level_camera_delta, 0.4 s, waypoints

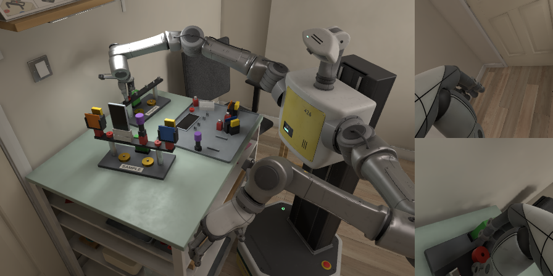R -395 733 1288, 0 100 0, -7 0 100, 23, tips 15 31 134, 27 70 135, 6 71 135, -11 43 65. L 26 639 414, 0 100 0, 93 0 38, 104, tips 9 10 133, 25 -112 135, 6 -113 135, -11 -113 131. Base. Camera 872, 0 61 79, 100 0 0

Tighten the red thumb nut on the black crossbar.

R500500501499396501509t499496501i499504500m500505500r500500506 L500500501500500500500 B500500500
